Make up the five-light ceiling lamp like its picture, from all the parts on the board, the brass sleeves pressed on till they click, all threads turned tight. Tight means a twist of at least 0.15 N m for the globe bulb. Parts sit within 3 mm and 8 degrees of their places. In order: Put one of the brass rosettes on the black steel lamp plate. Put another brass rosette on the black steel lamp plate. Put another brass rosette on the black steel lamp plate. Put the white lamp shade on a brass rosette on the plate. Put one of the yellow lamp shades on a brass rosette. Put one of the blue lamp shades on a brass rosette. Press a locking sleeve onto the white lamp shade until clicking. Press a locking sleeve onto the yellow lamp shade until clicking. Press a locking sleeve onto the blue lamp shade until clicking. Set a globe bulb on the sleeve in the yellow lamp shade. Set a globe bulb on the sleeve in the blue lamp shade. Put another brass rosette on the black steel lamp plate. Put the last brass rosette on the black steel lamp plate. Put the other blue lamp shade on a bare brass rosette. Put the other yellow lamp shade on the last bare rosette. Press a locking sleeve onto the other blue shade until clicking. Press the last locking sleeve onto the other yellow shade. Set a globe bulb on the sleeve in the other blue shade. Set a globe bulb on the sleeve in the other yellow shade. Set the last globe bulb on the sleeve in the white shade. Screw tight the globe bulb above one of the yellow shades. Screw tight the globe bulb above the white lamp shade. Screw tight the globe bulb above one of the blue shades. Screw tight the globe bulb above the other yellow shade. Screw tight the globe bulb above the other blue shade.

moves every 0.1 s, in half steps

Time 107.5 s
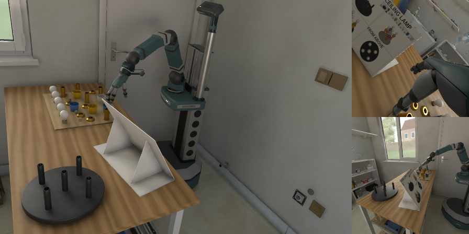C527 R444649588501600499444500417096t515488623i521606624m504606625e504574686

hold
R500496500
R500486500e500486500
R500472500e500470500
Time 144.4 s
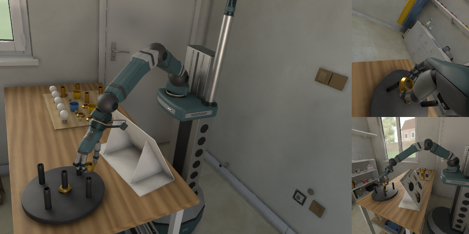C527 R445656446500600501456501410040t515518624i521573625m504574625e490571548

R503508480
R502502494498500500500
hold
hold
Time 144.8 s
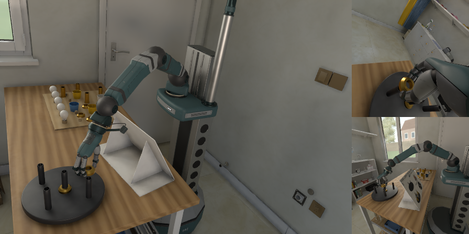C527 R446657444500600500457500410040t515518624i521573625m504574625e490574546

R500510498
R502522498
R502530498
R502534500
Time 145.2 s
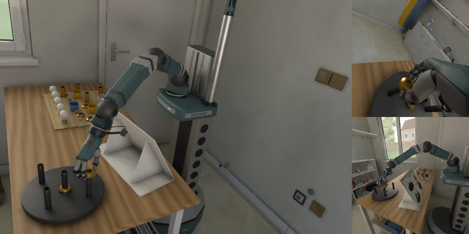C527 R446661443500600500457500410040t515518624i521573625m504574625e490575545

R500532500
R500530500
R500536500
R500550500
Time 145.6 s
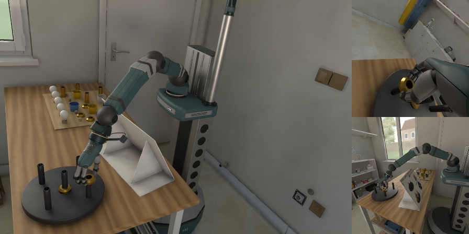C527 R446669443500600500457500410040t515518624i521573625m504574625e489579544

R500560500
R500566500
R500560500
R498550500
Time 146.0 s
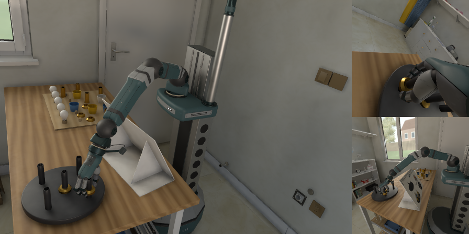C527 R446682443500600500457500410040t515518624i521573625m504574625e488587541

R500536500
R500524500
R500510500
hold
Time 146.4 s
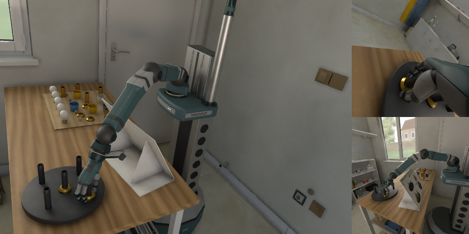C527 R446687443500600500457500410040t515518624i521573625m504574625e488590540

hold
Rt500508499i500495499m500497499
Rt500499500i500499500m500499500
Rt500498500i500502500m500502500
Rt500496500i500504500m500504500
Rt500493500i500510500m500509500
Ri500509500
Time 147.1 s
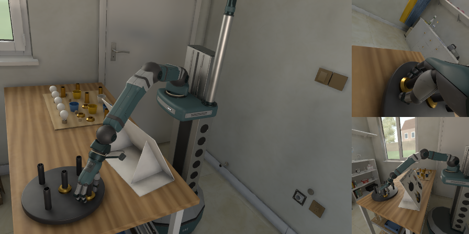C527 R446687443500600500457500410050t514513624i521577625m504578625e488590540

Rt501497500i500506500
hold
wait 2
R500494500
R500482500
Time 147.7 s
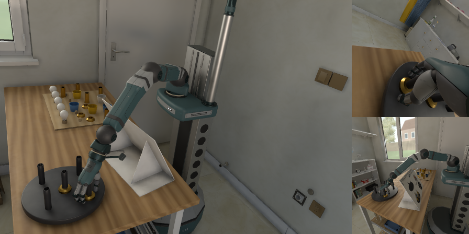C527 R446687443500600500457500410058t515510624i521583625m504583625e488590540

R500462500
R500440500
R500426500
R500422502
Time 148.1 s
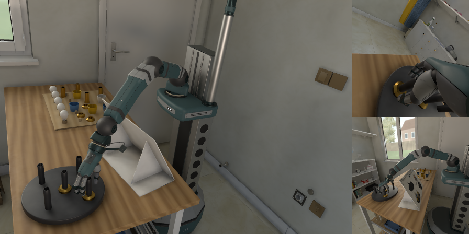C527 R446676443500600500457500410058t515510624i521583625m504583625e489583542

R491426510500502500500
R477434525500504500500
R457450548500508500500
R440470571500514500500
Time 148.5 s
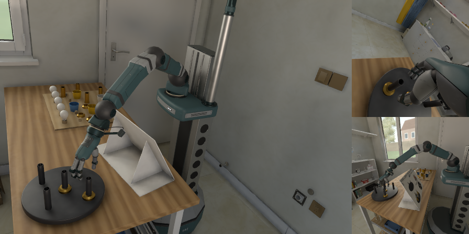C527 R441662449499600499454499411058t515510624i521583625m504583625e488573548

R431486587500516498500
R427496596502518500500
R426500606502518500500
R426500612500520500500
